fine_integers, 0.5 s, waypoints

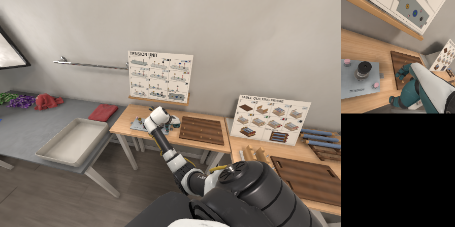R 466 -368 890, 0 0 -100, 12 -99 0, 55, tips 14 11 125, 24 81 126, 6 82 126, -10 40 66, -21 39 59. Base. Head -37 41. Camera 69 -54 1483, 59 -45 -67, -60 -80 1
46592,-36779,89037,-31336,-1861,-22,5502,1448,1150,12464,2402,8137,12568,643,8166,12585,-987,4037,6623,-2150,3893,5928,0,0,0,-6417,7193

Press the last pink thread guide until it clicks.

43266,-38159,91266,-30912,-5282,-32,5450,1455,1159,12466,2398,8143,12566,639,8173,12581,-992,3970,6632,-2130,3909,5854,15,12,-1,-6415,7193
